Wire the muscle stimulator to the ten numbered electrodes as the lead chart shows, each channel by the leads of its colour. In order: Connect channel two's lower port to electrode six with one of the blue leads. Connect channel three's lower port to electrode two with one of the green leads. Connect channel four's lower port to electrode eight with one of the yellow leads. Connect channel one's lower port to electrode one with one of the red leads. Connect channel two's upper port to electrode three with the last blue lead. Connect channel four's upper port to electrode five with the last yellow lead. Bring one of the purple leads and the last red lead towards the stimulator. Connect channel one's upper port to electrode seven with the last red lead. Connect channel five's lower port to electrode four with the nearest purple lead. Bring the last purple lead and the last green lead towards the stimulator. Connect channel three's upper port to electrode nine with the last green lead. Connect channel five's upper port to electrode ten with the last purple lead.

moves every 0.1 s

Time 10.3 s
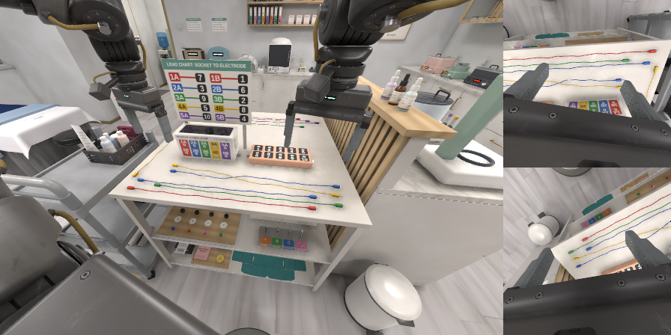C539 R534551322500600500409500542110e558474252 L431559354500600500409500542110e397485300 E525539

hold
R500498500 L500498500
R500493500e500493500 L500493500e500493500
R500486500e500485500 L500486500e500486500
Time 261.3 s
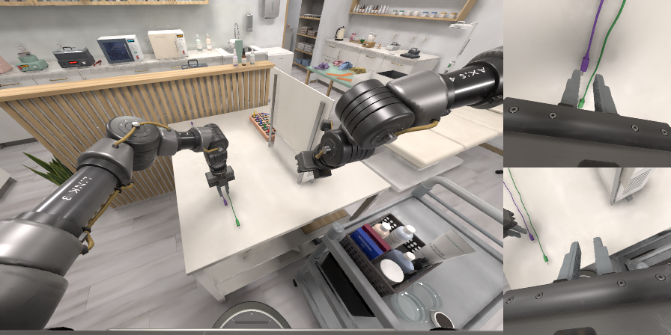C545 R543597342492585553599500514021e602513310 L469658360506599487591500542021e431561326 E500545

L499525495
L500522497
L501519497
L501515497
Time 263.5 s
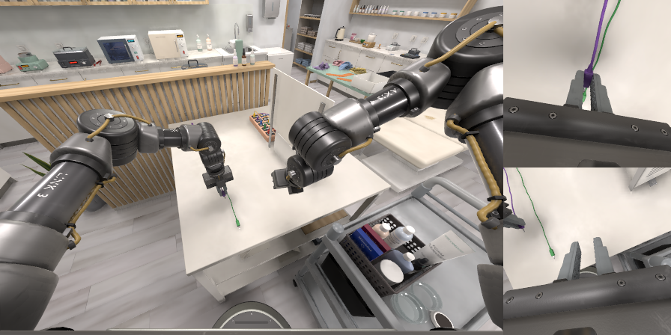C545 R525613338493587548599499517021e578518319 L469649357509600497591493541012e420553325 E500545

R459537489495497499500 L499445495510500497500
R459538489495496499500 L499444495510500496500
R459539489494496499500 L499445494510499496500
R459540490493495499500 L498445494511499496500
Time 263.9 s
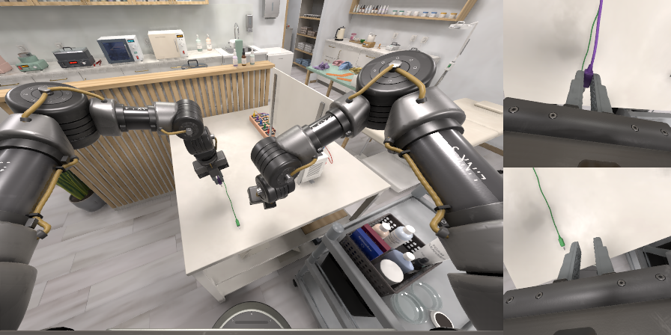C545 R508629333492591541597499522021e559531324 L468626355514598512590482539012e407539321 E500545

R461540492492495498500 L498445494511500496500e477466484
R464541493491495498500 L498445494511500496500e479466483
R467543494490494498500 L499446493511500496500e481468482
R473541496490494499500 L499451494510500496500
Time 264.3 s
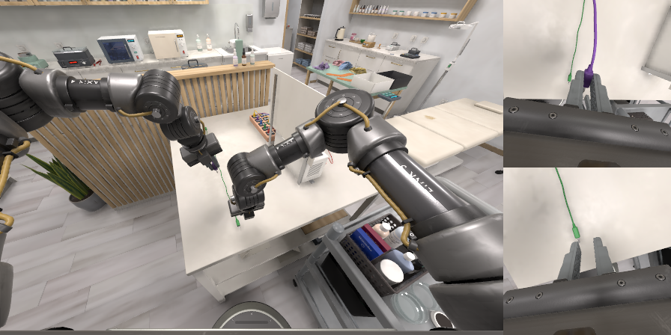C545 R492647330493596528595499530021e547547324 L468603353520594529589470536012e398525314 E500545

R482536500492495499500 L499461495508500497500
R491524502495497499500 L500474497505500498500
R497511501498498500500 L500488499
R500502501
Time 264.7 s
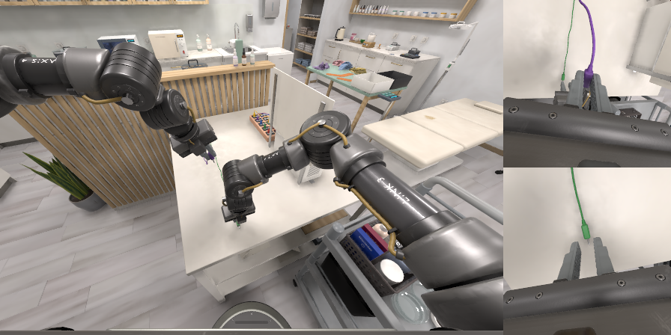C545 R487657330493598519594500535021e543556324 L467591351523590536588465533012e394519309 E500545

hold
hold
hold
hold
R501500500
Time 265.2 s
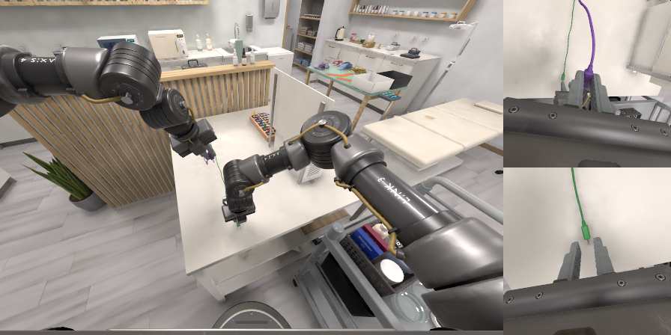C545 R487657330493598519594500535021e543556324 L467591351523590536588465533012e394519309 E500545

R502500500 L501500500
hold
hold
hold
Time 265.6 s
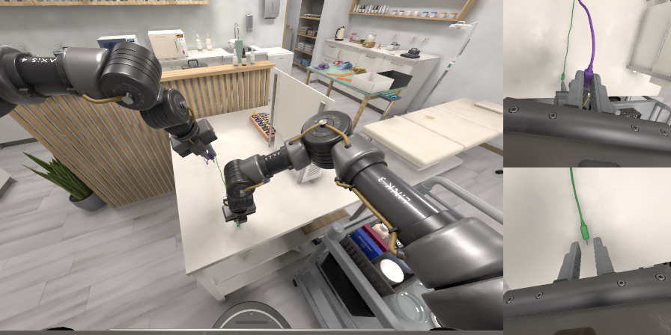C545 R487657330493598520594500535021e543556324 L467591351523590536588465533012e394519309 E500545

R498510501 L499488498503500499500
R496520502500499500500 L499475497506500498500
R496525502 L498462495509500497500
R496522503 L498455493510500497500e489476481
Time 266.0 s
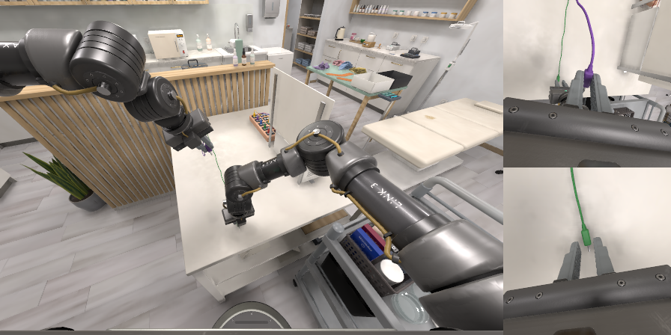C545 R486665331493598519593500536021e542561323 L467580350525586545586459529012e391515306 E500545

R498519503e498519497 L498449492511499496500e489473477
R499514502e501518498 L499446492511499496500
R500510502e504514499 L499446493512500496500
R500507501500500500479e503510499 L499446494512500496500
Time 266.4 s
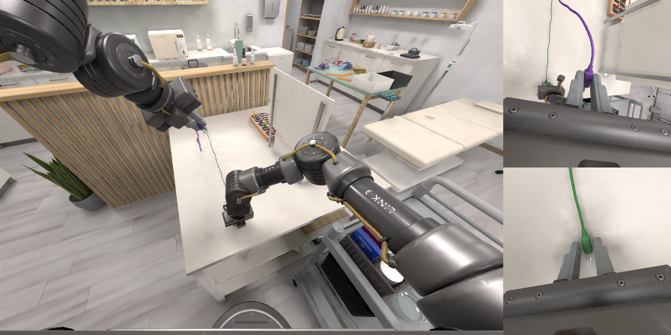C545 R486671332492598519593500536021e541568322 L466557347530575558584450522012e387504296 E500545

Re501508499 L498451494511500496500
R499499500 L498456494509500497500
R500488500 L498457494509500497500
R502475500501500501500 L499458495509500497500
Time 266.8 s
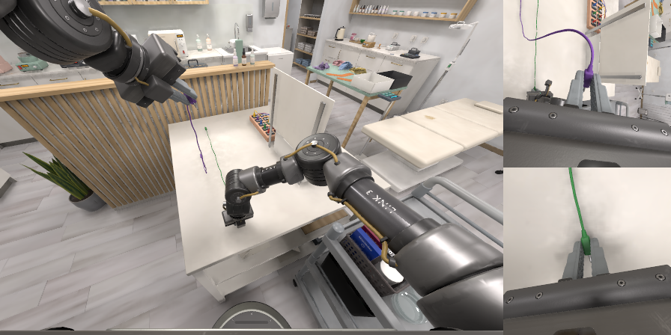C545 R486668332492598519593500536012e542569322 L465538344533565568581443515012e383497287 E500545

R504461501502502503500 L500459495509499497500
R506452501503503505500 L499461495508499497500
R508446501504504506500 L499464495508500497500
R510445501505504506500e523460504 L500468496507500498500e497491486
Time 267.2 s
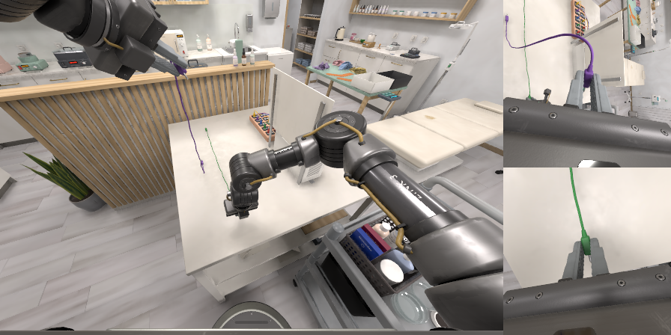C545 R488648333486596525595506532012e550556325 L464523342535555576578439508012e381494281 E500545

R511444501506505507500e524458502 L499471497506500498500e499491487
R513445501505505507500 L499472496506500498500e499492488
R515444501505505507500 L499471496506500498500
R516445501506505507500 L500471497506500498500
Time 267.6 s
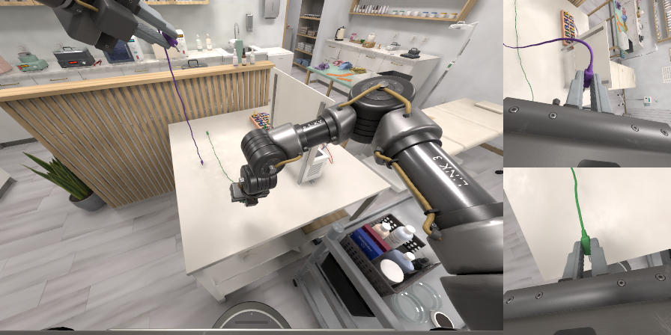C545 R494624333478591534596513526012e561539325 L464511341537548580577436503012e381490276 E500545

R516445502506506508500 L500473497505500498500
R516446502506506508500 L500475497505500498500
R517445502506505508500 L499476497505499499500
R517445502506505508500e530462484 L499477498504499499500
